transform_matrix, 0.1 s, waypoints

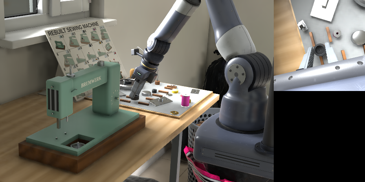R 513 -140 47, 40 -1 -92, 0 -100 1, 31. Base. Camera -222 1313 558, 43 -85 -29, -89 -46 4
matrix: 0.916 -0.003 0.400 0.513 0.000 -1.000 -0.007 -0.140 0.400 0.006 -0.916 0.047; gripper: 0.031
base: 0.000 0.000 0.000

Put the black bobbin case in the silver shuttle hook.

matrix: 0.912 -0.009 0.410 0.477 -0.008 -1.000 -0.003 -0.094 0.410 0.000 -0.912 0.096; gripper: 0.000
base: 0.000 -0.001 0.001
